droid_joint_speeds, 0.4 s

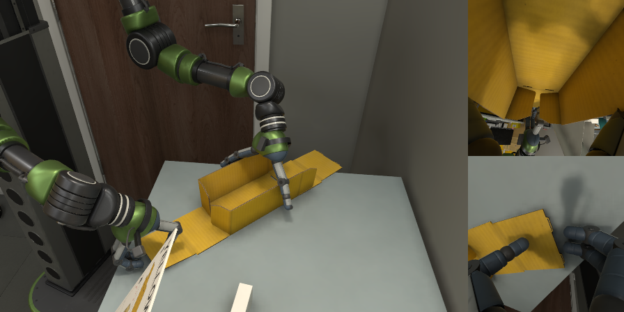R joints 11 -13 101 46 -64 111, 444 -197 830, 12 13 -98, -68 -72 -18, 44, tips 0 -31 130, 12 30 131, -12 29 130. L joints -6 13 76 36 -59 165, 564 49 865, -20 -42 -88, 93 -37 -3, 126, tips 0 104 126, 12 -101 130, -12 -101 130. Torso joints 719. Base. Camera 818 -578 1476, -35 72 -61, 90 43 -1

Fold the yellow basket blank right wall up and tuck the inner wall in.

[-0.01, 0.01, -0.06, 0.02, 0.04, -0.04, 0.65, 0.000, 0.000, 0.000, 0.000, 0.000, 0.000, 0.000, 0.000, 0.000, 0.00, 0.00, 0.00, 0.00, 0.00, 0.00, 0.00, 0.000, -0.004, 0.003, 0.000, 0.000, 0.000, 0.000, 0.000, 0.000, 0.000, 0.000, 0.000, 0.000]
